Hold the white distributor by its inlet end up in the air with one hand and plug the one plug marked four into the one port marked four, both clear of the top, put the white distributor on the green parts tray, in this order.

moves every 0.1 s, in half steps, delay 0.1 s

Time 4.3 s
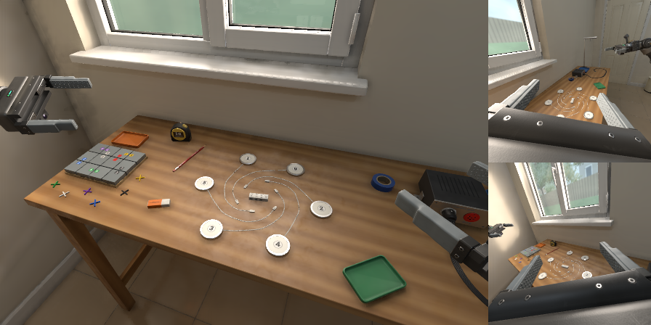C539 R560556308465507593593496536110e563592203 L420556370599507512509528404110e323593327

hold
R500504500 L500504500
R500512500e500512500 L500512500e500512500
R500524500e500526500 L500524500e500526500
R500538500e500538500 L500538500e500538500
R500548500e498544499 L500548500e499544497
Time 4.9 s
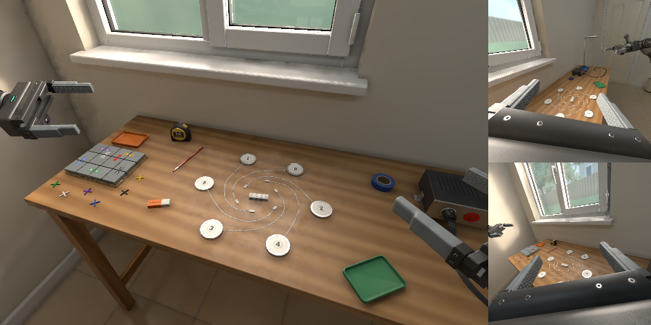C539 R560561308465507593593496536110e563597203 L420561370599507512509528404110e323597326

R500554500e494550498 L500554500e499550494
R500548500e497546501 L500548500e499546497
R500544500e500544500 L500542500e500544500
R500540500e503542499 L500540500e501542503
R500546500e500544500 L500546500e500546500
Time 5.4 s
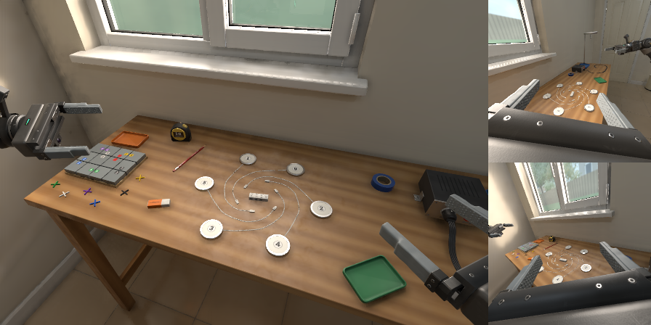C539 R560573308465507593593496536110e563609203 L420573370599507512509528404110e323609326

R500546500e498546499 L500546500e501546498
R500542500e500544500 L500542500e500544500
R500540500e502542501 L500540500e499542502
R500544500e500544500 L500544500e498544499
R500544500e500544500 L498544499e500544500
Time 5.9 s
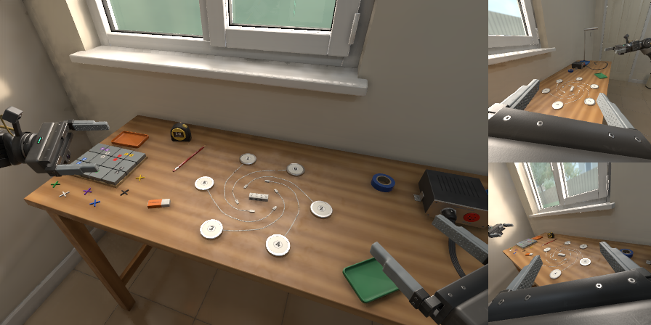C539 R561585308465507593593496536110e562620203 L420585370599507512509528404110e323621326

R500542500e500544500 L498542499e500544500
R500542500e500542500 L500542500e500542500
R498542499e500542500 L500542500e500542500
R500538500e502540501 L500538500e501540503
R500532500e506536502 L501532498e501538506
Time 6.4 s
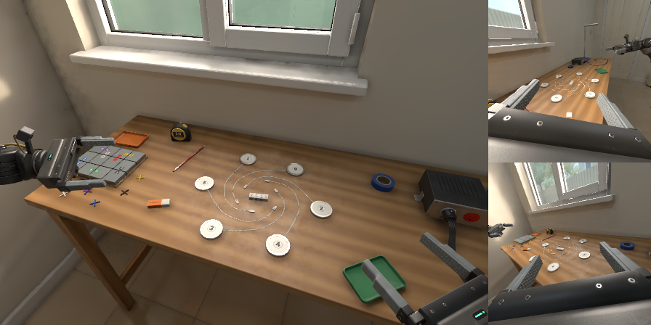C539 R560596308465507593593496536110e562632203 L420596370599507512509528404110e323632326

R500522500e506526502 L500522500e500528507
hold
hold
hold
hold
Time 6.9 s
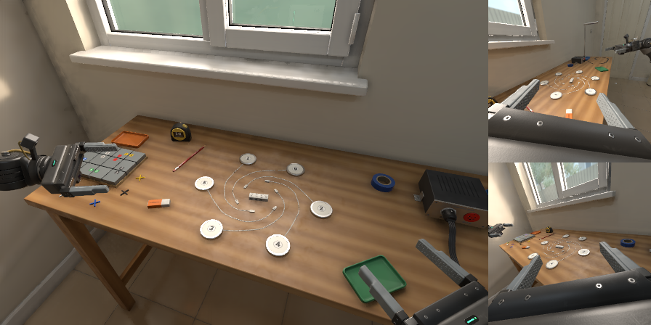C539 R560598308465507593593496536110e563635203 L420598370599507512509528404110e323635327

hold
R501500503 L503500499
R502500511498498499500 L508500498499500502500
R507498526497498498494 L517498497496500502493
R514496550493496496500 L529498496492500504500
R519494573492492494493 L542496494490500508487
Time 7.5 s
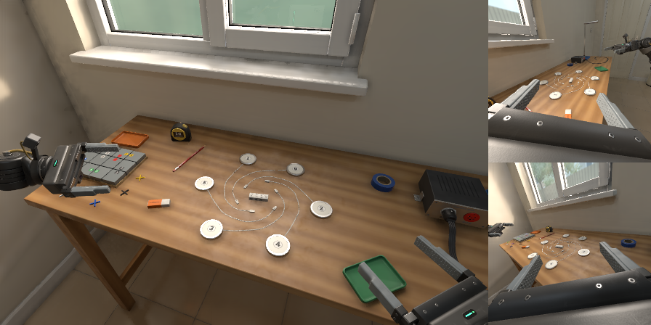C539 R561598312464509593593495537104e567631207 L423598369599508511509526404110e326635329

R521494584490492493500 L549496494489500509500
R520494585490492493495e543442576 L553494492489502509495
R517494583490492493500e533446580 L554494490489500509500
R515494582490492493496e526448584 L553494489487500508494
R513496581489492491500e519448587 L551494488487500508500
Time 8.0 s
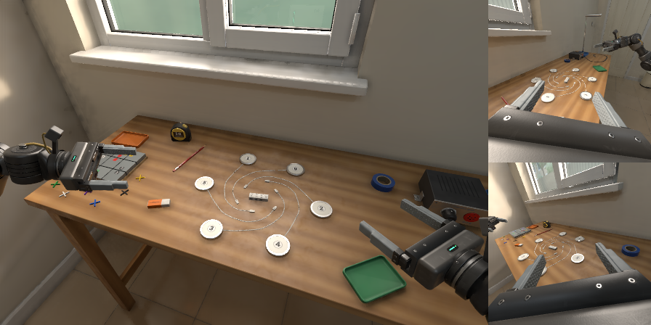C539 R566597334457519588589494545092e578616227 L436597367598517510507517402086e336630339

R510500583489492491494e512450594 L551494488489498509494e538472537
R506502585487492491500 L552494487491498511500e536466536
R502502588487490491494e502432595 L552494487489498509494e533462534
R497504587488490489500e498424593 L552494484489498509500e530456534
R494508585486490488495e492420588 L550494483489496509494e527452535
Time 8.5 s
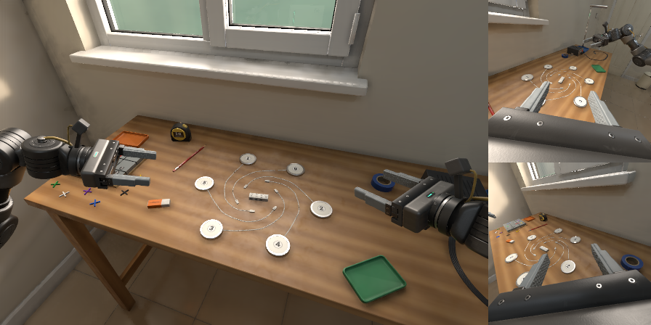C539 R568597355451531582584492553080e579600251 L450595364596526509507507401074e345621348

R488508579486490488500e486420587 L550494483491496511500e536454533
R485508574486490488495e477420585 L550494483491496511494e542456530
R480512566488490489500e471426579 L551494481491496511500e549456528
R479514560489490491496e466430573 L549494480491496511494e547452527
R480514549489492491500e465438563 L548494479491496511500e540446527
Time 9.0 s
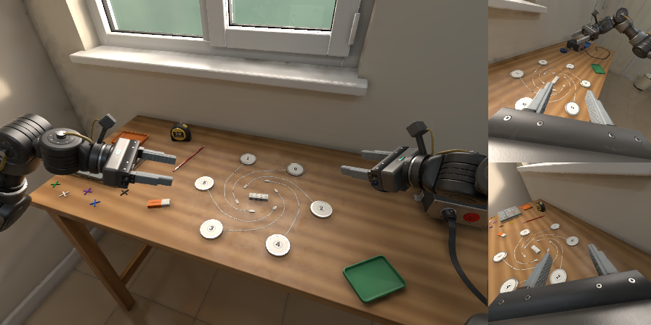C539 R565600374447545572578491562066e573581272 L463594360593536509510499401056e356609356

R480512542492492490497e461446558 L549494477491494511493e538438525
R477512535492492490500e459452554 L548492474491494511500e542436523
R476514532493492493496e457458553 L545494475492494509494e544438517
R476514529493492493500e454464551 L545494475492494509500e549442513
R474514528493492493496e452470550 L545494475492494509494e552440508
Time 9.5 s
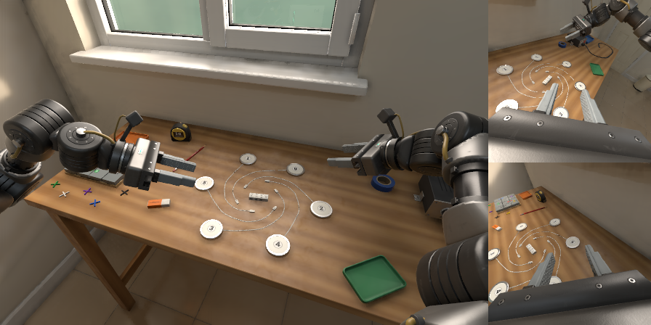C539 R559604384445553565572491569059e562568286 L476593354589545511516492402043e367594361

R472516527493492493500 L546494471492492512500e553436511
R469518525491492492496 L544494469492492512494e554426505
R462522525491490492500 L544494469493492510500e551426503
R451526527489488491494 L543494468493492510500
R435534529489484488500 L543494468493492510500e559432491
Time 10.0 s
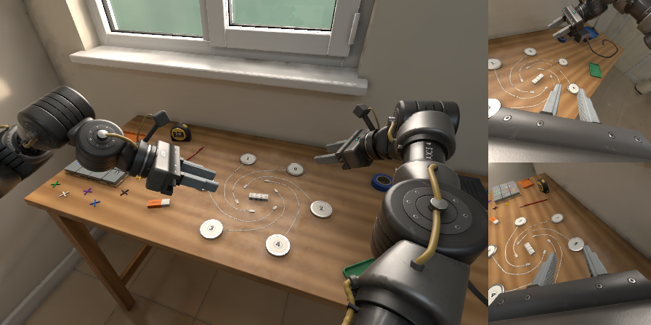C539 R551609391444562556565491575045e548565299 L487591346584553513523487404031e382577362

R422542527487480487500 L541494467493492510500e554430488
R409552521486478486500 L539494466496492509500e552428484
R404552515486476486500 L538494465496492509500e555432479
R405550509487478487500 L538494465496492509500e554440476
R412546502489480488500 L535494466494492508500e552442472
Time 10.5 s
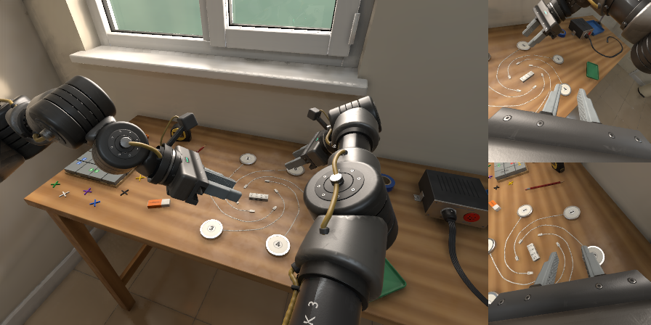C539 R529620396444574536549494587045e531568310 L498590338577561516531485406031e396559357

R432536498493484493500 L527494474497494505500e537452477
R455524499496490495500 L517496485498496503500e523468484
R481512499 L507498493e511482491
R493504500498498499500 L502500497
hold
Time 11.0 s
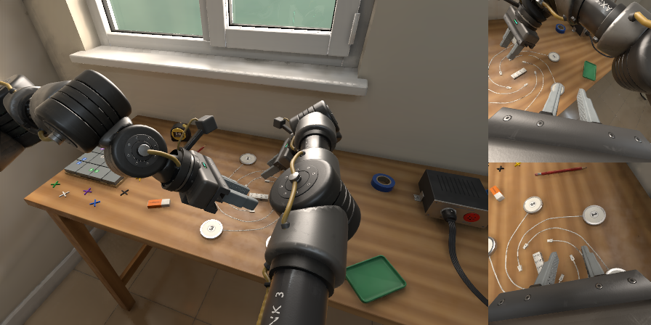C539 R516627396445579527540496592045e525570312 L503589333574565518536484408031e401552354

hold
hold
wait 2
R497508501500500500495
R494518501
R491530503
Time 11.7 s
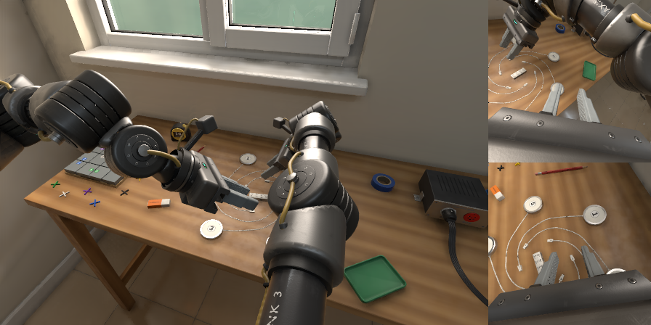C539 R516628396444579527539497592045e524571312 L503589333574564517536484408031e401552354

R489534505500498500500
R492534504
R496526502
R500520500501500498495
R500512500
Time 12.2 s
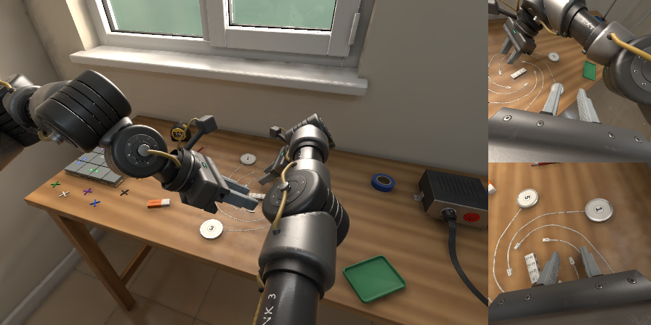C539 R514636397444579526538497592035e523576313 L503589333574564517536484408031e401552354

R500506500500500500495
hold
R500502500500500500495 L499500502500498500500
hold
R500502500500500500495 L500500500
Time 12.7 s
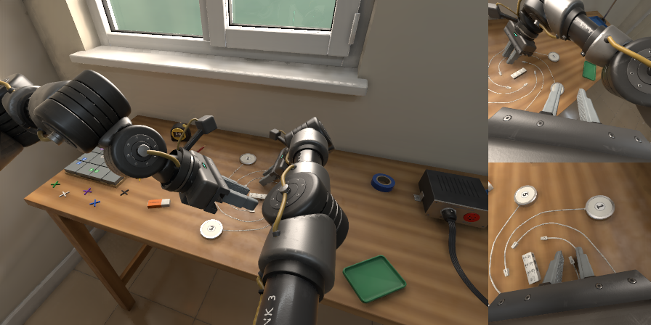C539 R514637397444579526538496592025e523576313 L503589333574564518536484408031e401552354

hold
R500502500500500500495
hold
R500502500500500500495
hold
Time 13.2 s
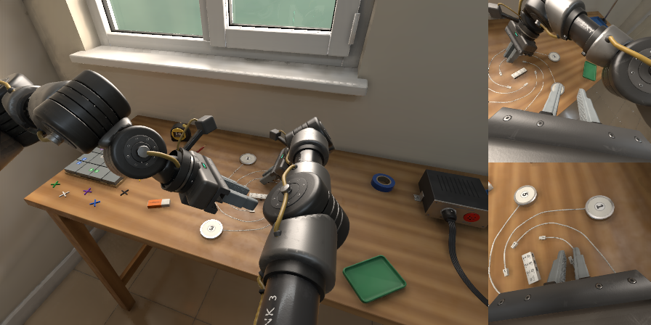C539 R514637397444579526538496592010e523577313 L503589333574564518536484408031e401552354

R498502499500500500497
hold
R498502499500500500497
hold
hold
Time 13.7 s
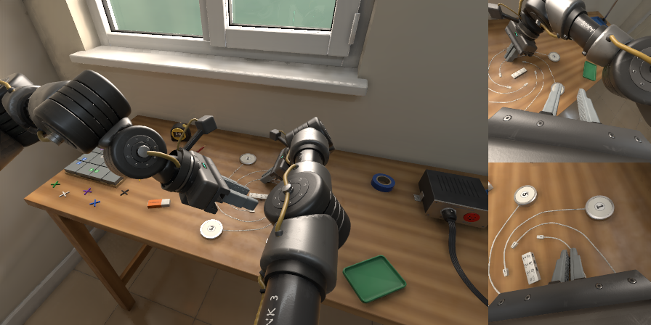C539 R514637397444579527538496592005e524576313 L503589333574564518536484408031e401552354

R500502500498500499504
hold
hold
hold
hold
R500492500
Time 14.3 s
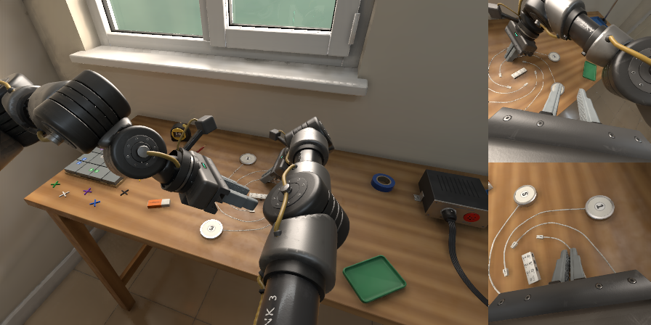C539 R514637397445579526538496592005e523576313 L503589333574564518536484408031e401552354

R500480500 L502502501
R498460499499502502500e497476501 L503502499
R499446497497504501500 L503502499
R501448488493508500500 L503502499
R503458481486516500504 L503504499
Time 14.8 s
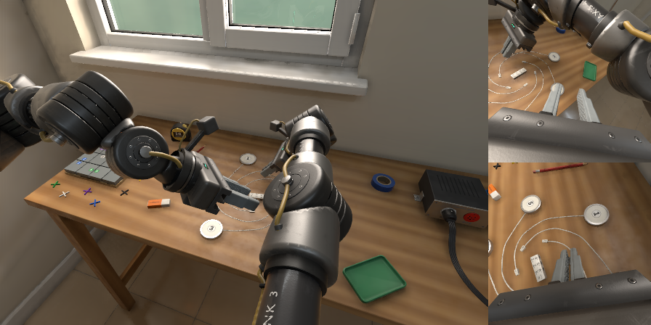C539 R514627396445580526541498591006e523569313 L503590333574564518536484408031e402552354

R506472473478524500500 L503504499
R508480469474528499500 L503504499500500500497
R508484467474530499500 L503504499
R506484466475532498500e504476493 L503504499
R506484466475532498500e506478494 L503504499
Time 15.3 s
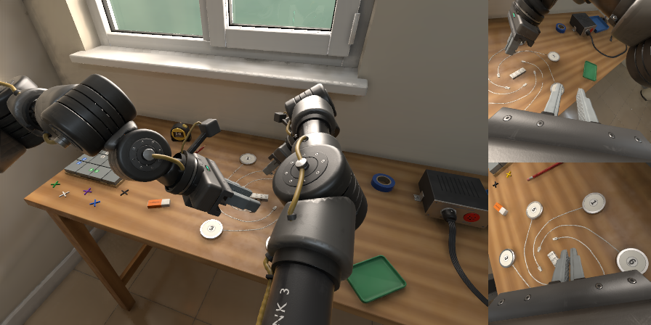C539 R516622389452585523563515576005e526561311 L504591333574565518536484408028e403553354

R506486466474530499500e517476489 L503504499500498500500
R508486467475530498500e529470481 L504504501
R509486465475532498500e534470477
R509486465476534496500e533468476 L504504498
R508488467478534497500e526472479 L503504499
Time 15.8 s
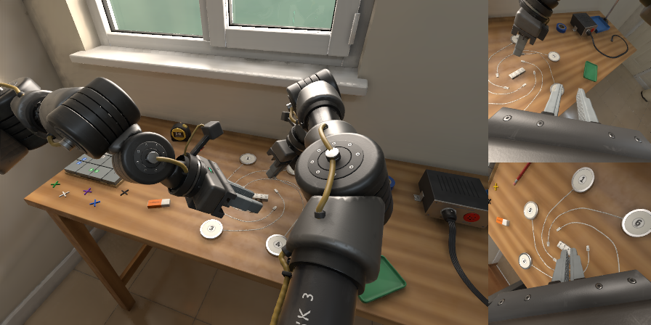C539 R518618380459590516582528550005e533554306 L505592333574565519537484409028e404553353

R507488468478532497500e523472479 L503504499
R507488468478532497500e517472482 L503504499
R508488467478532497500e514472483 L503504499
R508490467479534496500e510476485 L503504499
R508490467479534496500e507474486 L503504499501498498500
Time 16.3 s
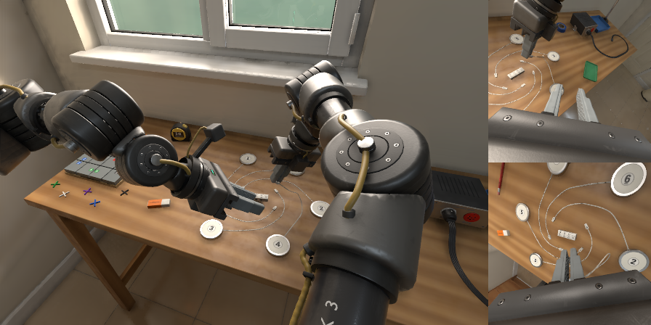C539 R520615372465593510593532518005e538547301 L506593333574565519537484409028e404554353

R505490467479534496500e506478487 L503502499
R506488466479534496500e503476488 L503502499
R506490466480534494500e502478489 L503504499500500500497
R508490467480534494500e501476488 L503504499500500500497
R508492467480536494500e499476490 L503504499
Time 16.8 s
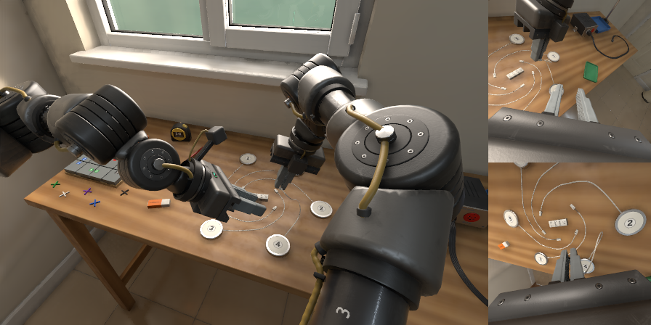C539 R522613364472596503594528483005e539541298 L507594333574564520538484409025e405555353

R507492468480534494500e498476489 L503504499
R508494467481534492500e497476491 L503504499
R507492468481534492500e496476488 L502504501
R505494467481534492500e497482491 L503504499
R505492467482534491500e497482491 L503502499
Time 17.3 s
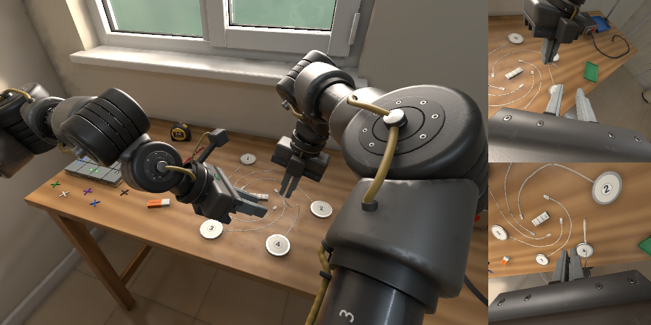C539 R524611355477597494585517450005e539535295 L508595333574564520538484409025e406556353

R508494467482534491500e497482491 L503502499500498500500
R508494467482536491500e497484491 L503504499
R506494466482536491500e496484492 L504504501
R506496466482534491500e494482491 L504504501
R507496468485534490500e493480493 L503504499
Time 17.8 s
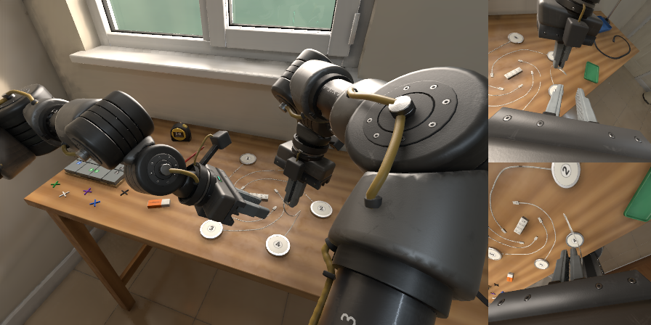C539 R526610347482597486566501425005e538531293 L509596333574564520539484409025e407556353

R507496468483534489500e493484493 L503504499
R505496467483534489500e494486494 L504504501
R504496472485530490500e493486493 L511510502
R506498477489524491500 L517516504500500500497
R503498485492516494500 L526524505
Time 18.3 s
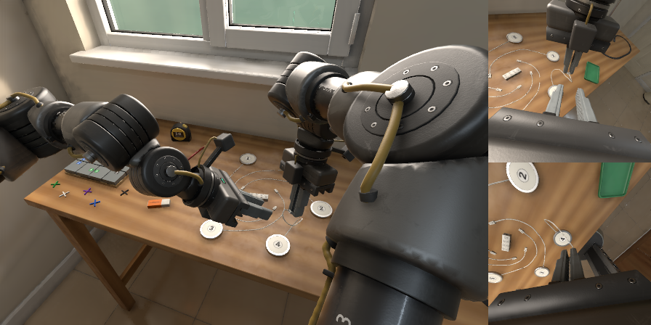C539 R527609339486597478542485410005e537527291 L511598333574564520539484409025e409558352

R502498494497508498500 L531526508
R501500498 L532528509
L531526508
L524520507
L515514503
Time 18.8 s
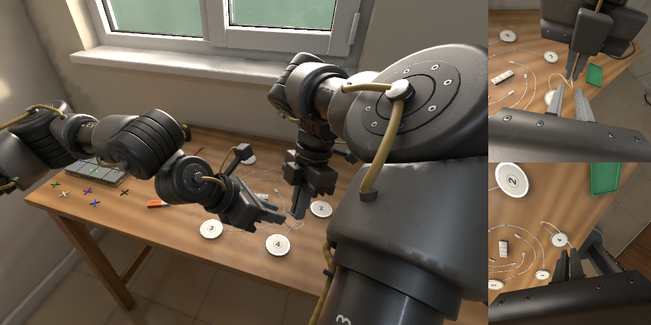C539 R528609338486596477539484409005e537527291 L519605335574564520539484409022e414564351

L506506502
hold
L500498500
hold
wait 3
L503502502498500506497
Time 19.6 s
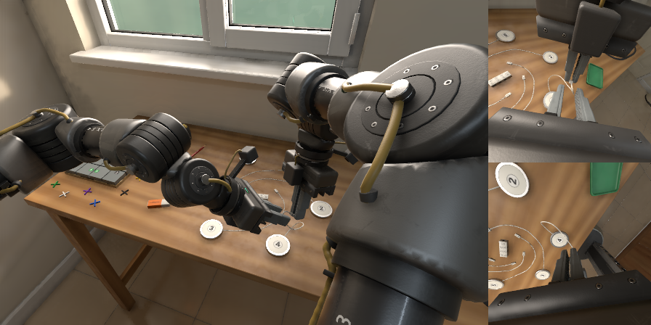C539 R527609338486596477539484409005e537527291 L520606335574564520539484409022e414564351

L509504504495502511500
L515506503493502514500
L515508503494502513495
L512508503497500508500
L508508503
